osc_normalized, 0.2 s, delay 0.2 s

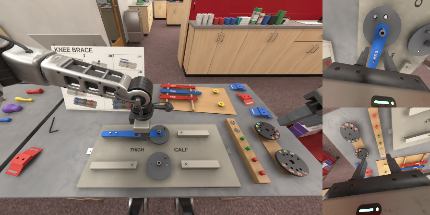R 281 -347 205, 22 1 -98, 3 100 1, 56. L 341 64 45, 1 5 -100, -100 -1 -1, 40. Base. Head 0 47. Camera 119 0 429, 68 0 -73, 0 -100 0

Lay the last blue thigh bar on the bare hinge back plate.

[0.238, 0.149, -0.086, 0.060, 0.022, -0.284, 0.33, -0.031, 0.120, 0.169, -0.004, 0.005, -0.001, 0.27, 0.000, 0.000, 0.000, 0.000, 0.000]
